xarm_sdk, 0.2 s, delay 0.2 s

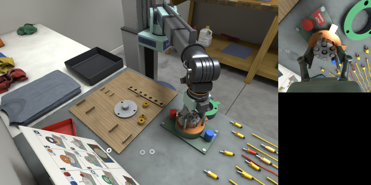R 620 -575 72, 0 0 -100, 50 87 0, 73. Camera 762 -977 581, -53 51 -68, 73 68 -6
arm.set_servo_cartesian([620.2, -575.2, 72.4, 179.9, -0.4, 150.1])
arm.set_gripper_position(642)

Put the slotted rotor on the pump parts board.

arm.set_servo_cartesian([620.3, -575.1, 70.3, 179.9, -0.3, 150.1])
arm.set_gripper_position(465)
